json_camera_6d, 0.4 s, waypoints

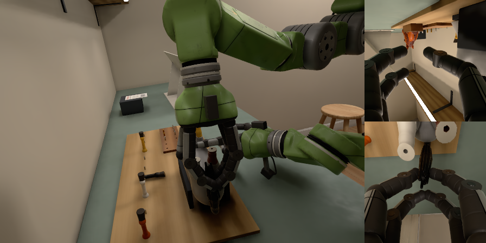R 50 91 348, 14 98 16, 98 -15 9, 9, tips 19 -13 146, 18 12 146, -18 4 146, -18 -6 146. L 111 45 588, -61 -2 79, -77 26 -58, 21, tips 18 4 145, 18 -33 147, -18 -33 146, -18 108 123. Base. Camera 359, -12 -92 -38
{"right": {"position": [0.050, 0.091, 0.348], "rotation": [-0.111, -0.141, 0.984, 0.984, -0.153, 0.090], "gripper": 0.009, "thumb": [0.019, -0.013, 0.146], "index": [0.018, 0.012, 0.146], "middle": [-0.018, 0.004, 0.146], "ring": [-0.018, -0.006, 0.146]}, "left": {"position": [0.111, 0.045, 0.588], "rotation": [0.199, 0.965, 0.173, -0.769, 0.263, -0.582], "gripper": 0.021, "thumb": [0.018, 0.004, 0.145], "index": [0.018, -0.033, 0.147], "middle": [-0.018, -0.033, 0.146], "ring": [-0.018, 0.108, 0.123]}, "base": [0.000, 0.000, 0.000]}

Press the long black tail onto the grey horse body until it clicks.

{"right": {"position": [0.048, 0.092, 0.348], "rotation": [-0.111, -0.141, 0.984, 0.984, -0.154, 0.089], "gripper": 0.000, "thumb": [0.019, 0.008, 0.135], "index": [0.016, -0.020, 0.128], "middle": [-0.018, -0.027, 0.126], "ring": [-0.018, 0.023, 0.127]}, "left": {"position": [0.109, 0.047, 0.588], "rotation": [0.200, 0.964, 0.173, -0.769, 0.264, -0.582], "gripper": 0.022, "thumb": [0.018, 0.005, 0.145], "index": [0.018, -0.033, 0.147], "middle": [-0.018, -0.033, 0.147], "ring": [-0.018, 0.106, 0.125]}, "base": [0.000, 0.000, 0.000]}
